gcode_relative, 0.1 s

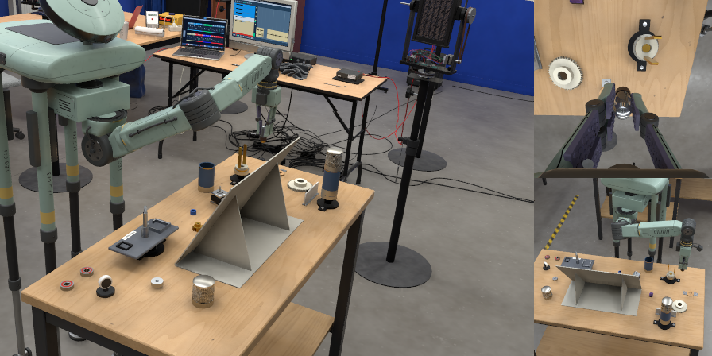R 504 438 1036, 1 1 -100, -98 -20 -1, 19. Base. Camera 1653 -1153 1752, -52 74 -41, 79 60 8

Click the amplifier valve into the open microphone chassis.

G91 G1 X-6.5 Y-14.3 Z3.0 A0.0 B0.0 C0.0 S0.2
